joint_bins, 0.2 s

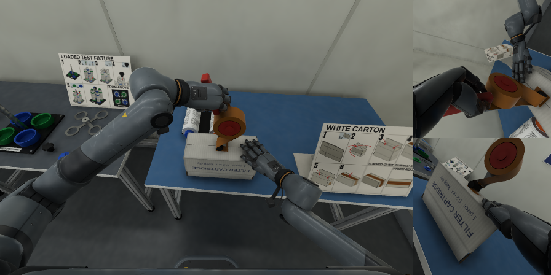R joints -16 50 -33 117 -13 -19 48, 461 -187 897, 36 15 -92, 84 38 39, 28, tips 58 103 74, 33 143 97, 6 153 101, -22 144 97. L joints 32 38 -34 128 54 -57 -37, 531 -26 1151, 59 -26 -77, 10 96 -24, 16, tips 18 -29 124, 25 -62 125, 6 -61 124, -14 -60 120. Torso joints 768. Base. Head 0 52. Camera 123 1 1516, 62 0 -78, 0 -100 0

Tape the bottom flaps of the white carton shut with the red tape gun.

128 128 128 128 128 128 128 36 128 128 128 128 128 128 128 129 127 128 128 128 121 139 139 132 143 130 119 2 128 128 128 128 128 128 128 128 128 128 128 128 128 128 128 128 128 128
